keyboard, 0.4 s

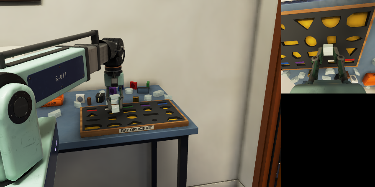R -107 391 999, 0 100 0, -99 0 -17, 29. Base. Camera 462, -1 33 94, 100 2 0

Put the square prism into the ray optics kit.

> a3 f11 s7 x29
